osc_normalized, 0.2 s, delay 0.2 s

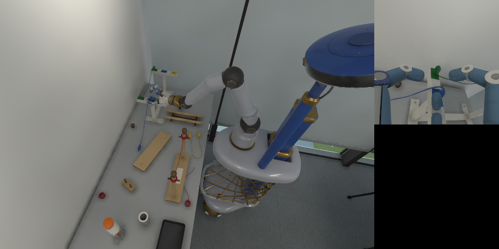R 667 -75 283, 94 -23 -26, -24 -97 -1, 44, tips 0 -30 133, 26 15 132, -26 15 132. Base. Camera 304 786 1175, 9 -62 -78, -98 -20 5

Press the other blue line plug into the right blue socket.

[0.049, 0.100, -0.067, 0.200, -0.011, -0.189, 0.38, 0.000, 0.000, 0.000, 0.000, 0.000, 0.000, 0.000, 0.000, 0.000, 0.000, 0.000, 0.000]
